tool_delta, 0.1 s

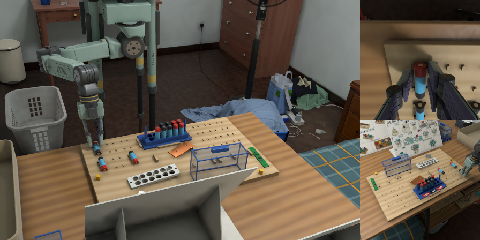R -276 785 1103, 10 97 -24, 92 0 39, 23. Base. Camera 833, 2 53 85, 100 -4 0

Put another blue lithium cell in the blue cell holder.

R501501503 B500500500
